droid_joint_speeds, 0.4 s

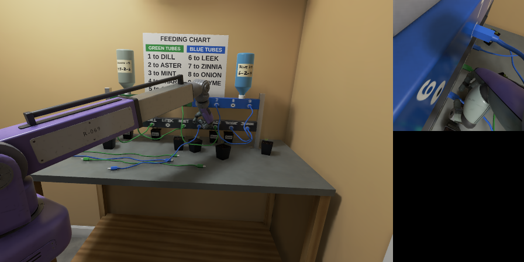R joints 13 99 257 5 -80 64, 845 -129 121, 15 59 -80, 38 -78 -50, 4, tips 16 30 105, 18 65 104, 7 32 75, -8 29 71, -17 29 63. Torso joints 570. Base. Camera -117 -544 402, 88 39 -28, 42 -91 3

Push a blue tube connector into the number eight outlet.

[0.00, 0.00, 0.000, 0.00, 0.00, 0.00, 0.91, 0.002, 0.001, -0.003, 0.000, 0.000, 0.002, -0.002, 0.004, 0.017, -0.002, 0.003, 0.009, 0.000, 0.001, 0.004, 0.000, 0.000, 0.000, 0.000]
